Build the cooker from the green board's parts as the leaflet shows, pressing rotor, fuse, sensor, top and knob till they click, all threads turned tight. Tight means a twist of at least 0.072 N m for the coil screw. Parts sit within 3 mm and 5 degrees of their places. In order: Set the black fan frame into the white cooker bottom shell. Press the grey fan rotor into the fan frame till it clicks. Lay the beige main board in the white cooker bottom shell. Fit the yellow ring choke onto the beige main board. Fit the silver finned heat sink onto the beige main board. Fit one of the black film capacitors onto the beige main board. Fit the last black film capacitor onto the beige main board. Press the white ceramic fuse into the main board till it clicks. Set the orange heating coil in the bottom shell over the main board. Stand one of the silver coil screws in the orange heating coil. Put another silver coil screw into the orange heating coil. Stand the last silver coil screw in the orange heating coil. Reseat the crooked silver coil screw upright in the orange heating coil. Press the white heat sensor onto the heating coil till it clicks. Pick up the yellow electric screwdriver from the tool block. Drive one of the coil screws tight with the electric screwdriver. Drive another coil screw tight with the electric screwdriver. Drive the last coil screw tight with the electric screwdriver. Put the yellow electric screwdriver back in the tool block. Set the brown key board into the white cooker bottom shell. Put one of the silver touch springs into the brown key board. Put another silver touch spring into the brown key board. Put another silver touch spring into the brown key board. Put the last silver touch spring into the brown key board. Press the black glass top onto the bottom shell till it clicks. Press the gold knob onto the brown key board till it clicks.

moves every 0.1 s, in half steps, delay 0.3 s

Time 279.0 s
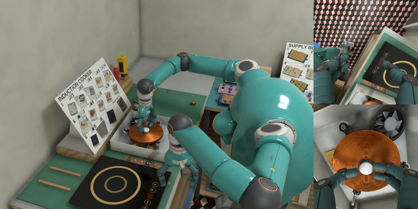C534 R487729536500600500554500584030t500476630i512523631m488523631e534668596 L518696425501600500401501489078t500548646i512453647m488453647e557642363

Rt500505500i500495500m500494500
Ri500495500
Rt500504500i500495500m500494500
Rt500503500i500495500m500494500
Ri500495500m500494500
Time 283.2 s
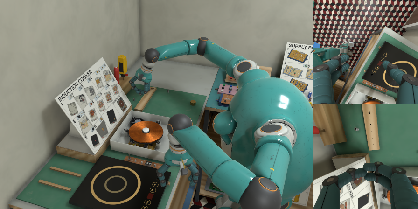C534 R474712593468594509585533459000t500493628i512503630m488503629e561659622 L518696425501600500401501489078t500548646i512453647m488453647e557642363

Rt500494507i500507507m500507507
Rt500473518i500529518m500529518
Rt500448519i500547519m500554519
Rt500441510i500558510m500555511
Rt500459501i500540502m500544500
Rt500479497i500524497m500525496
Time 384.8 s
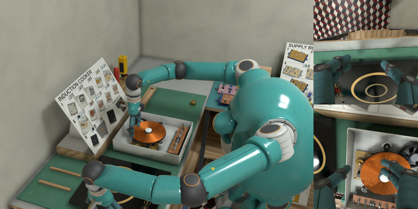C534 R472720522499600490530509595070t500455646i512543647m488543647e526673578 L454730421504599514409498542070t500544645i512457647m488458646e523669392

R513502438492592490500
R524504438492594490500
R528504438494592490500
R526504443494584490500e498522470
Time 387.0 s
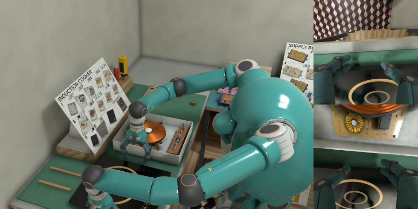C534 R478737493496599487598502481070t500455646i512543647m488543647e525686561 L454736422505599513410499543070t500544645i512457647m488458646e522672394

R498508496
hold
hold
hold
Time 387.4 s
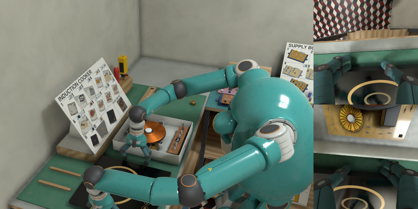C534 R477741493496599487598502481071t500455646i512543646m488543647e526688560 L454738422505599513410499543070t500544645i512457647m488458646e522673395

R500504494 L502498504
R498504490 L503498507
R496504484 L503500512
R495502483 L504502514m500499501
R493502479i500499501 L505502517
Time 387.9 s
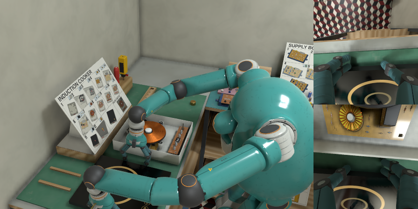C534 R477741492496599487598501481071t500455646i512543646m488543647e525688559 L454738423505599512410499543070t500544645i512457647m488458646e523673394

R494502476i500498501 L505502522
R495502474 L504502524
R495502474i500496501m500498500 L505502528
R497502473494500502500t500499500
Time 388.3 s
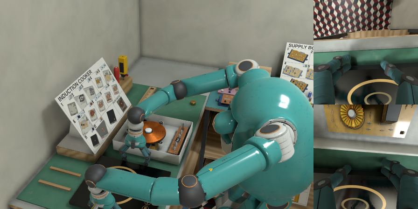C534 R477741492497599489598501481071t500457646i512545646m488545647e525687557 L455738423504599511409499542069t500543645i512457647m488457647e523673394

R497502473t500498500i500495501m500497500
Ri500495501m500496500
Ri500494501 Lt500502500m500501500
Rt500497500m500495500
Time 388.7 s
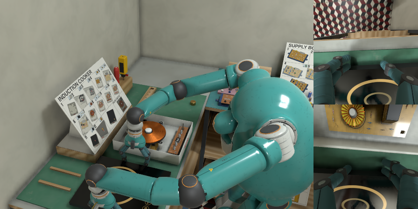C534 R477741491497599489598500481071t500457645i512545646m488545647e525687557 L455737423504599511409499541069t500543645i512457647m488456647e523673394

R497486473i500494501 L503488529t500503501m500502500
R495460474i500493501m500495500 L503462529
R495432474t500497500m500495500 L502436532
R499416477i500501500 L506422534t500504500
R508422488i500503499m500494500 L512428545m500502500
R510430504t500497500i500504499 L517436562
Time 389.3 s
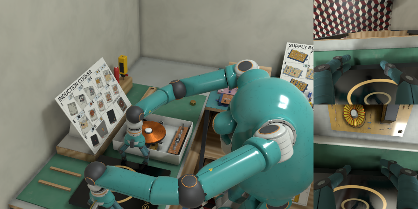C534 R476737491498599490598500481068t500457645i512540648m488545647e524686557 L455733423504599510409500541069t500543646i512457647m488456647e523671393

R519444525 L524452583
R527462543 L532468602
R533474553 L538480612t500504499
R535480557 L542486615
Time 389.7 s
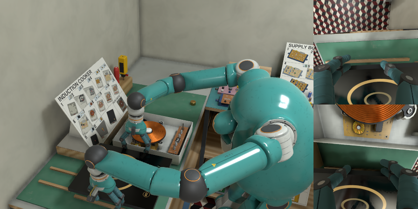C534 R478723495497599489598501481070t500456645i512542647m488544647e523679561 L456719427504599510409499541069t500543646i512457647m488457647e523664392

R535482557 L541488613508502499500t500505499
R535486557 L541490613m500503500
R532490556494500502500 L539492614t500505500
R533492558m500496499 L540494616
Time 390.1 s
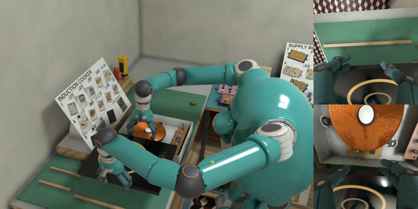C534 R485720512497599489598501480070t500455645i512543647m488543647e527679577 L463716443504599509409500542069t500543645i512457647m488456647e522663394

R535492557t500500501e540508559 L542496615507502497500t500506500m500504499
R534492555t500501500 L544496614
R532492556494498502500m500497500 L544494614506502500500
R532492556m500498500 L542494615
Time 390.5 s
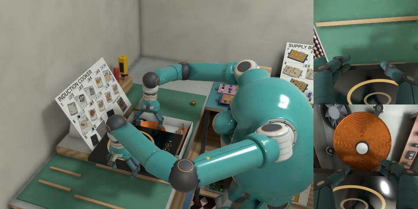C534 R493719531497599489598501479071t500454646i512543647m488541646e537681597 L470716463504599510410500543069t500543645i512457647m488456647e518664402

R534492555494498502500t500501500 L541494613t500506501m500505500
R532492551t500502500 L542496610t500507501
R527494543m500498500 L540496600508500499500
R521496528 L534496586m500506500
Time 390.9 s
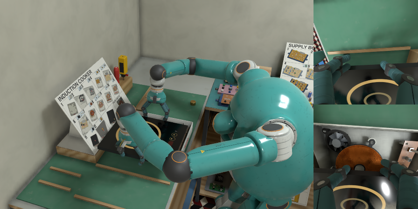C534 R499719546497599489598501478071t500454646i512543647m488542646e546680608 L476716478504599509410500544070t500543645i512457647m488456646e515664410

R517498519t500502500 L530498576
R513498514495494504500 L528500573m500506500
R511500511t500503500m500499501 L526500567
R507498501 L522498558
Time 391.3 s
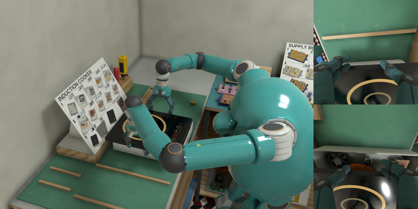C534 R505720560497599489597501477071t500455646i512543647m488542646e558678618 L482716492504599509410500544070t500544646i512457647m488456646e513665419

R504496490494494502500 L518496549t500507499m500507500
R499496483 L514494539
Rm500498500
R496494476t500503500 L511492532t500508500m500508500
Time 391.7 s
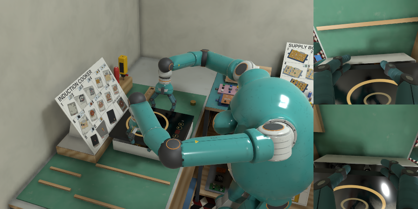C534 R508721567497599489597501477070t500455646i512543647m488543647e566675623 L484718499504599510411499545070t500543646i512457647m488456647e512665425

Rt500503499
hold
Rm500498499
hold
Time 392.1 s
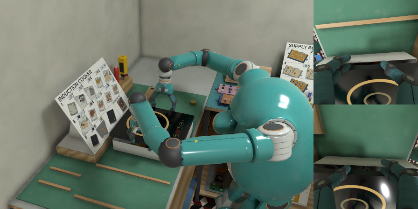C534 R508721568497599490597501477070t500455646i512543647m488543647e566675623 L485718500504599510411500545070t500544645i512457647m488456647e512665426

Lm500508499
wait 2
R496498476493492503500t500504500 L518496532506496500500
R497504477493490503500 L522500532506494498500t500506499
R496510476t500504501 L519508531m500508499
R495514474 L515512531
R495514472493492503500 L512514530
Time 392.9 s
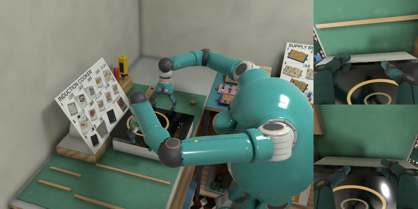C534 R509722568497599489597500478070t500456645i512543647m488543646e567676623 L486719500504600509410500544071t500545646i512457647m488457647e512666426

R495510472t500503500m500497501 L511510530t500505500m500508500
R495508472 L511506530
R497506473 L511504530m500509500
R497504473 L511504530
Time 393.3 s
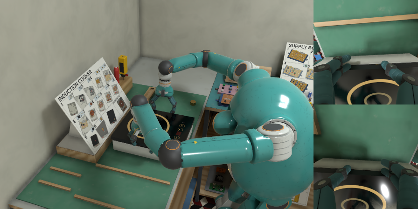C534 R509726568497599489598500478070t500456646i512543647m488544646e567677624 L486722500505600509410501543071t500545645i512457647m488457646e512667426

R497504471t500502500m500496500 L511502530t500504500
Lt500504501
hold
Rt500502499m500496499 L511494530
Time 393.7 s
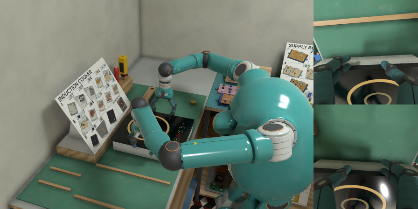C534 R509729569497599489598500478070t500456646i512543647m488544647e568678623 L486725500505599509410501543071t500545645i512457647m488457647e512669426

hold
hold
L512492530t500504500
Lm500510499
Rt500503500
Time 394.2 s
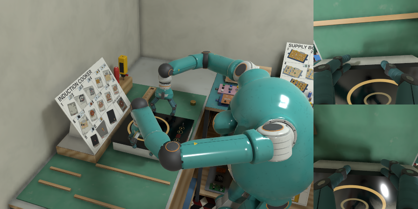C534 R509729568498599489598500478070t500456645i512543647m488543646e568679623 L486725500505600509410500543071t500544646i512457647m488456647e512669426

R495494472 L511494530
R495498472 L511498530
R495500472 L511502530
R497502473 L512502530t500503499
R497504473 L512502530
R495506472 L511506530m500510499
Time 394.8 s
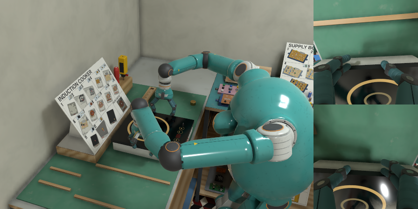C534 R509730568498599489598500479070t500456645i512543647m488543646e568679623 L486726500505600509410500543071t500545646i512457647m488457647e513670426

R495508472 L511508530506498500500
R497510473m500496501 L511508530
R497510473 L511508530
Rt500503501 Lt500502501
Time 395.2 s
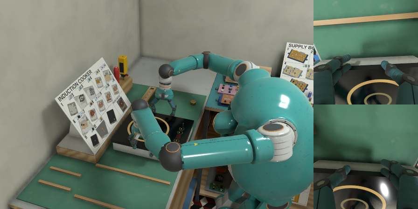C534 R508730568496599489598501479070t500456645i512543647m488543646e568679623 L486727500505599509410500543070t500545645i512457647m488457646e513670426

hold
Rm500497501
hold
Lm500509501
hold
Rt500506500i500496500m500494501
R498502479t500513500i500488500m500487500 L509500522m500510501
R501498487t500512500 L509496516
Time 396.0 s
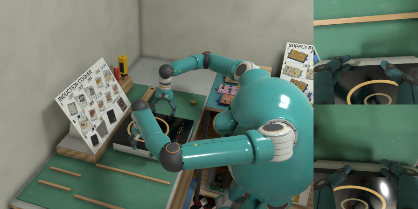C534 R508731568496599488598501479070t500456645i512543647m488543646e568679624 L486727500504599509410500543070t500544645i512457647m488457646e513670426

R502496495t500512500i500494500m500488500 L506496508m500509501
R503492501t500505500i500495500m500489500 L504496498t500501500
R506466504t500505500m500495500 L511486476503494501500
R514440512501498502500m500495500 L523474447500492500500t500499500m500505500
R543442536503490501500t500504499m500499499 L534464416497490499500t500498500m500497500
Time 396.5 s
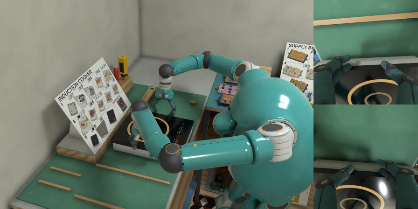C534 R509730569497599486598501481052t500466646i512533647m488537647e569679624 L487727499505599511410500543071t500546646i512457647m488460647e513670424

R575462560504480498500t500506498i500496499m500496499 L542460400496488500500m500493499
R591478572503476497500t500501500i500499500m500497500 L545456396496488500500m500492499
R591484572503476497500t500499500 L544454399496490500500
R580490562504480498500 L539462412496492500500m500497500
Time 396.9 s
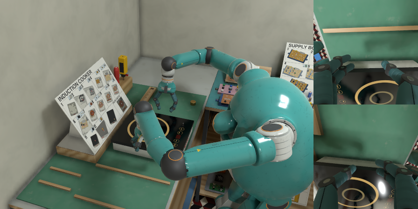C534 R515720574496599487599502486044t500470645i512530647m488532646e579668629 L492721486504599511407499538068t500545646i512457647m488464647e516666407

R563492547503482497500i500501500 L532470426497492499500
R555494542503484497500e545348446 L525474435497494499500
R560492551501486497500e543358432 L527470430497492499500
R578486567502482499500 L537462413496490500500
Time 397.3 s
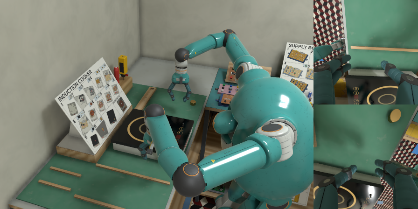C534 R532717588498599488600502500042t500470645i512529647m488529647e597647631 L500712468502600508405499532070t500544646i512457647m488458646e523661393

R584498571502480499500 L544454399496490500500
R572534559502482499500 L545456396496490500500
R548564541502488499500 L539460408496490500500
R520574522 L530468427496492500500
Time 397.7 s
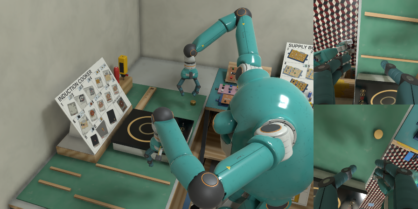C534 R545715599501599489599501512042t500470645i512529647m488529647e608617617 L507706452501600506403499526070t500544646i512457647m488457647e533655379

R505564507 L520478448
R500540500 L512488471500498500500
R499518498 L505494487500498500500
R500508500 L502498495
